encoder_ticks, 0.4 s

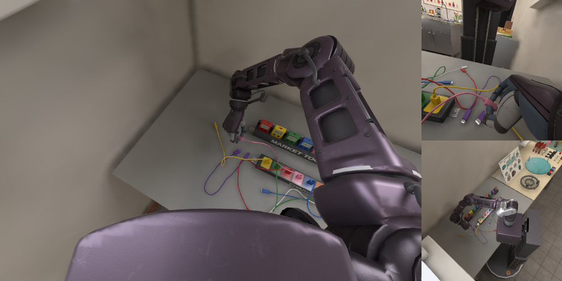R joints 89 11 -145 63 -24 80 72, 397 -107 884, -35 -33 -87, -74 67 4, 3, tips 14 27 90, 15 48 92, 5 37 53, -9 36 47, -18 35 42. Torso joints 731. Base. Head 0 63. Camera 115 0 1432, 45 0 -89, 0 -100 0
3060,2170,399,2769,1779,2957,2867,3,14,27,90,15,48,92,5,37,53,-9,36,47,-18,35,42,731,0,0,2048,2048,2764

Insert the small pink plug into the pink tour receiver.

3189,2523,532,3109,1663,2769,3063,0,15,36,86,17,39,87,5,37,53,-9,36,46,-18,35,42,731,0,0,2048,2049,2764
